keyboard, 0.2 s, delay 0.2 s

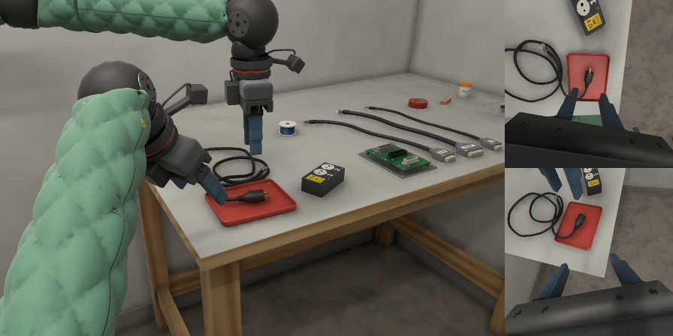R -87 312 571, 36 82 44, 78 -1 -62, 76. L -3 288 695, 0 100 0, 21 0 -98, 39. Camera 417, -1 44 90, 100 1 0

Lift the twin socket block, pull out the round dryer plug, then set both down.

esc
